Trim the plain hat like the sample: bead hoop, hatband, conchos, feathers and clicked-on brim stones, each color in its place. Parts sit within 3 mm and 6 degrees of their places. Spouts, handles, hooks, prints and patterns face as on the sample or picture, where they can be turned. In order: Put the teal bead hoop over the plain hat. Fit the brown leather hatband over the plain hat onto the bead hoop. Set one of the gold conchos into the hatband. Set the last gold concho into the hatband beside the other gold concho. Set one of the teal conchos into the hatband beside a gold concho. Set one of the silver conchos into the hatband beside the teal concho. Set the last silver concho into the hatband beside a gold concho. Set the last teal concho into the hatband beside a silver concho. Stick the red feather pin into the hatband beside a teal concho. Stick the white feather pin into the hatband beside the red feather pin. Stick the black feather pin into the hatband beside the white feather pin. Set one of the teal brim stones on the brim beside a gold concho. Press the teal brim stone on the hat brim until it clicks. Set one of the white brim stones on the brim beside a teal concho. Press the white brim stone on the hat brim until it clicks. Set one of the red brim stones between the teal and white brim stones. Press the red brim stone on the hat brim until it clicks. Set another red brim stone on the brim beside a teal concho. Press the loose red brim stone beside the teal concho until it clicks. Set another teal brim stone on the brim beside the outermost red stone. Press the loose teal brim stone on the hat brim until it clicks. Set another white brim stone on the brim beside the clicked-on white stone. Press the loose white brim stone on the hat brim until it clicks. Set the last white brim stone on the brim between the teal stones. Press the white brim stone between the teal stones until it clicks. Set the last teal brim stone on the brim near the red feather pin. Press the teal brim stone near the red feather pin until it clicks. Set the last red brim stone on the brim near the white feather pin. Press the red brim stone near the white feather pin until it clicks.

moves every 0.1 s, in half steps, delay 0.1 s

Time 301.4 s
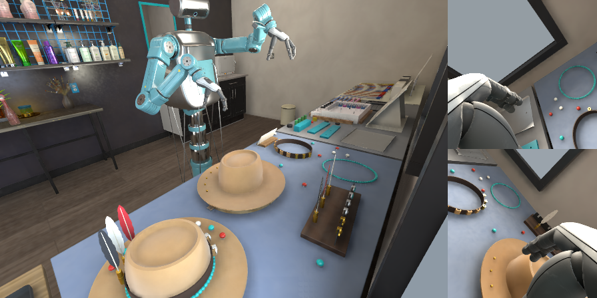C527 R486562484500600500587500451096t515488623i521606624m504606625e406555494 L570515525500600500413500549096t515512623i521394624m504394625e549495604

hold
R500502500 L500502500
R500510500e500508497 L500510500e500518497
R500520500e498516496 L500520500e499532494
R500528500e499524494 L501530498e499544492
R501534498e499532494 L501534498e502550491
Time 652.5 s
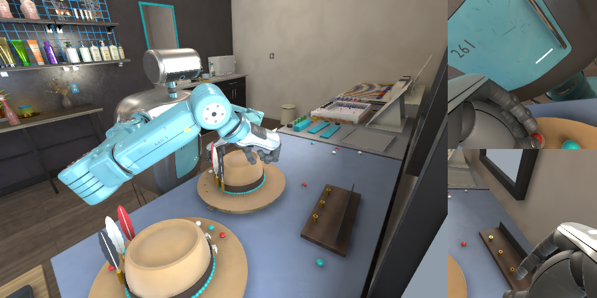C527 R520568362502591542600500494009t516530624i516564625m507544574e431557336 L485618449500600499600500494005t516464624i524444626m507445626e535586507

Lt500496500i499504500
L502504501t500496500
L500512500i500501500e502498501
L500518500t501490496i498506497m499506498
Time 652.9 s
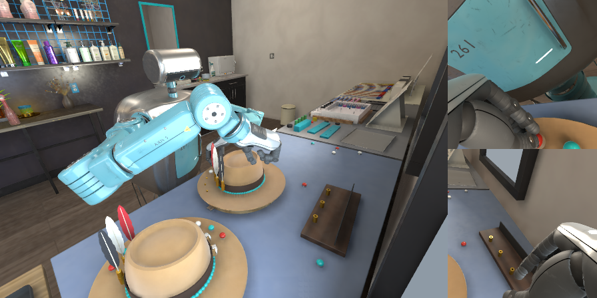C527 R520568362502591542600500494009t516530624i516564625m507544574e431557336 L485618449500600499600500494000t516460624i524449626m507447625e535586508

L502524501
L502526501t500493498i500502499m500504500
L503526500503500500500
hold
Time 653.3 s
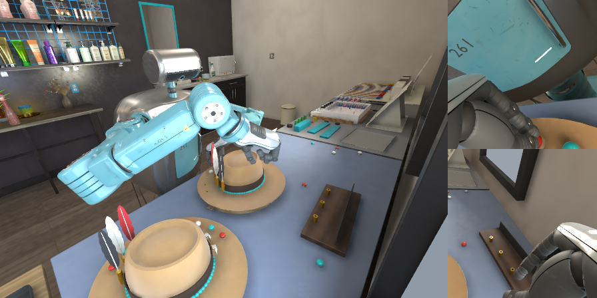C527 R520568362503591542600500494009t516530624i516564625m507544574e431557336 L485619449500600498600500494000t515462624i522454624m506448624e536585508

hold
hold
L504510501t501493498i500497501m500501501
L506492499t500500499i502491502m500494502
L508466499502498501500t500509499i501483501m500487501
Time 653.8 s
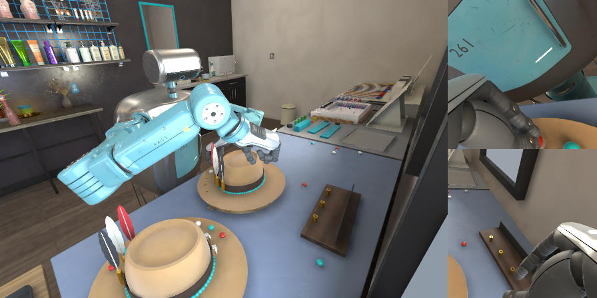C527 R520568362502591542600500494009t516530624i516564625m507544574e431557336 L485619449500600499600500494000t515461625i523453624m507448624e536585507

L510440497500494500500t500513500i501486500m500486500
L523422493500486500500i500486499
L544414486500476500500
L564416478500464500500i500496500
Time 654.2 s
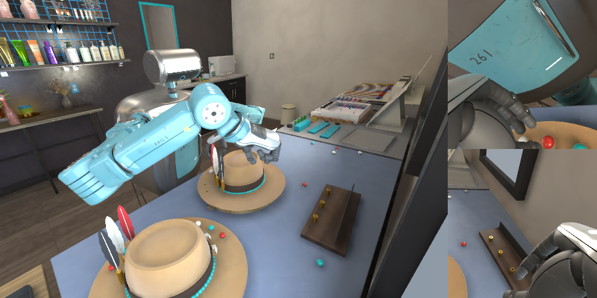C527 R520568362503591542600500494009t516530624i516564625m507544574e431557336 L488608448500600500600500499021t515472624i524438625m507434625e537579507

L581422473500456500500e510444523
L590442471500450500500
L597462468500446500500
L600478468500444500500
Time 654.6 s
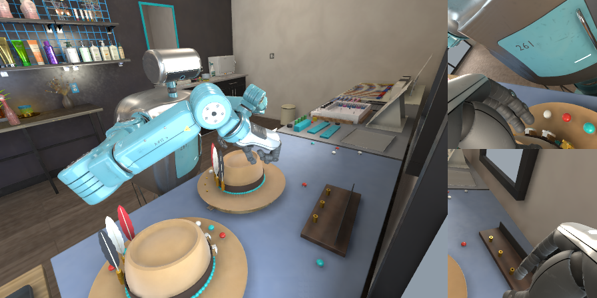C527 R520568362502591542600500494009t516530624i516564625m507544574e431557336 L504591443500600500596500529025t515473624i524434625m507433625e539569511

L601486466500444500500
L598494467501444498500e503482510
L598500467501444498500e502482504
L601504466498446499500e500486500
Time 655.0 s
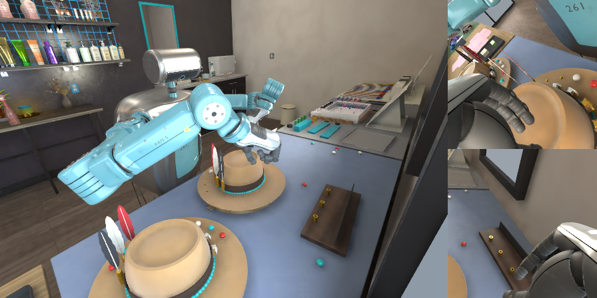C527 R520568362502591542600500494009t516530624i516564625m507544574e431557336 L525588435499600500576500565025t515473624i524434625m507433625e540565514

L601510466498446499500
L600520468501444498500
L598534467501444498500
L597552465500446497500
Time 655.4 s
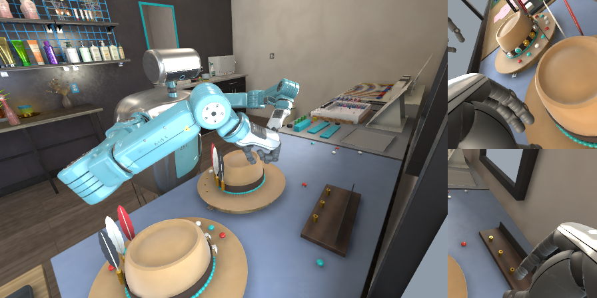C527 R520568362502591542600500494009t516530624i516564625m507544574e431557336 L547590429499600501544500590025t515473624i524434625m507433625e540563513

L593568467500448497500
L582580472498454499500e497522478
L568588476498462499500
L552586482500472497500
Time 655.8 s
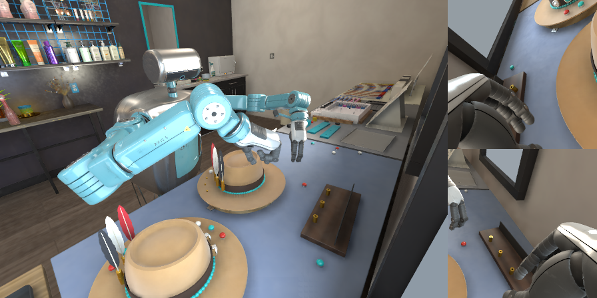C527 R520568362502591542600500494009t516530624i516564625m507544574e431557336 L566602422498600500507500600025t515473624i524434625m507433625e539567507

L537576485500480497500
L521556489500486497500
L513538492501492498500
L505518496500496500500
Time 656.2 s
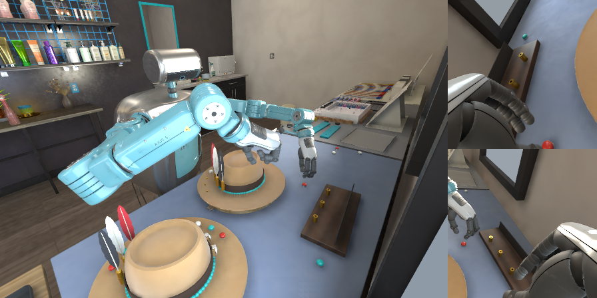C527 R520568362502591542600500494009t516530624i516564625m507544574e431557336 L575618419499600500490500600025t515473624i524434625m507433625e537573503

hold
hold
L500502500
hold
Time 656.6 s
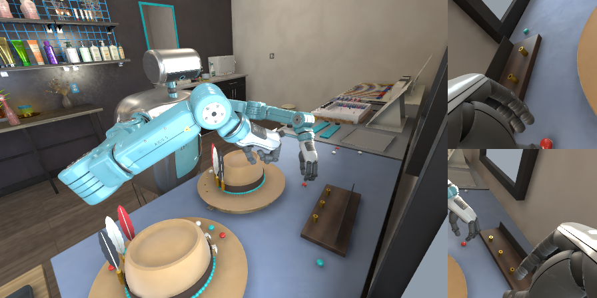C527 R520568362502591542600500494009t516530624i516564625m507544574e431557336 L576620419499600500488500599025t515473624i524434625m507433625e537574502

L500508500
L500518500
L500530500500500497500
L502536501
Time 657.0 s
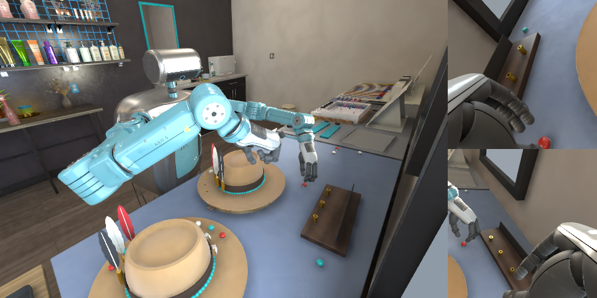C527 R520568362502591542600500494009t516530624i516564625m507544574e431557336 L576622419499600500489500599025t515473624i524434625m507433625e537575502

L500536503
L500530500
L500518500
hold
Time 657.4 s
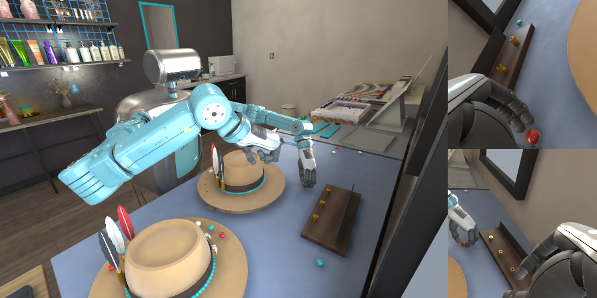C527 R520568362502591542600500494009t516530624i516564625m507544574e431557336 L576629419500600500488500599025t515473624i524434625m507433625e536579502

hold
hold
Lt500494500i500505500m500505500
hold
Li500505500m500505500
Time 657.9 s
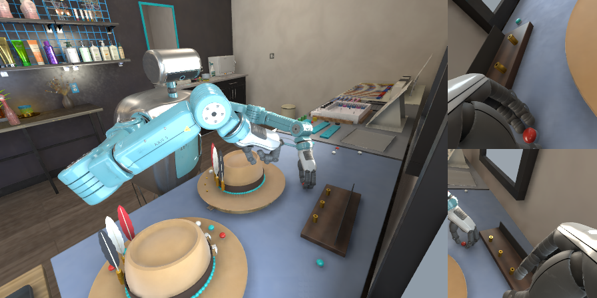C527 R520568362502591542600500494009t516530624i516564625m507544574e431557336 L576630419500600500489500599020t515471624i524436625m507436625e536579502

Lt500495500i500505500m500505500
Lt500496500i500505500m500505500
Lt500501500i500506500m500502500
Lt500496498i499502499
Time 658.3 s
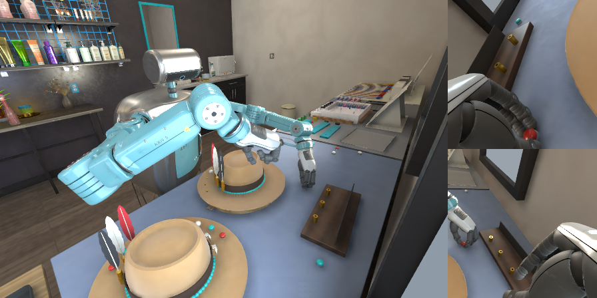C527 R520568362502591542600500494009t516530624i516564625m507544574e431557336 L576630419500600500488500599012t515468625i524441626m507440626e536579502

L500502500t501490497i499503498m499503498
Lt501486496i499503498m499504498
Lt501490497
hold
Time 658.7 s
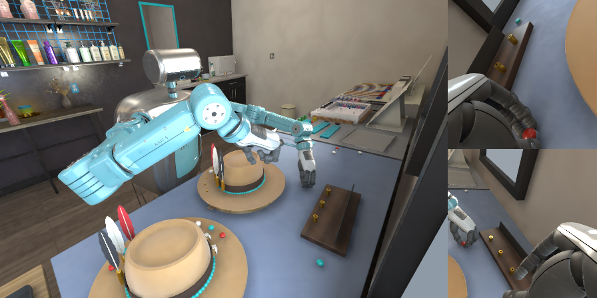C527 R520568362502591542600500494009t516530624i516564625m507544574e431557336 L576630419500600500489500599010t515466624i524441625m506441625e536579502

hold
L500492500
L500476500i499505498
L492458507500508500500t501491497
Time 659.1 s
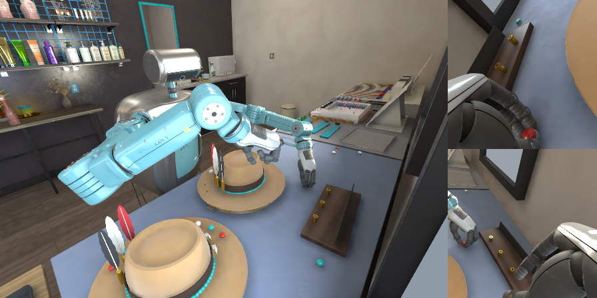C527 R520568362502591542600500494009t516530624i516564625m507544574e431557336 L576629419500600500489500599010t515466624i524441625m506441625e536579502

L477450517500518500500t501490497m500505498
L460448533500532500500e513478542
L445450546502544501500t501489497i498506498
L436452554502552501500t501488496m500506497
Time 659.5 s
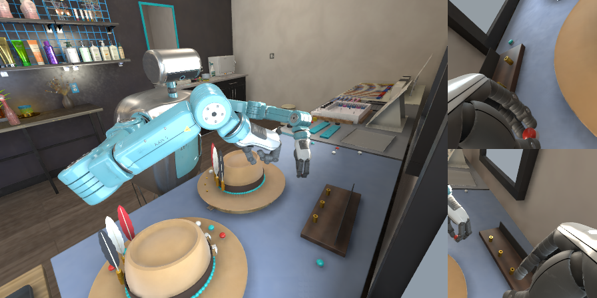C527 R520568362502591542600500494009t516530624i516564625m507544574e431557336 L570619424501600500506500600010t515466624i524441625m506441625e538575508

L432452556500556500500
L431452558499558502500
L430450560500560503500t501488497m500505498
L430452560502560501500e504482528
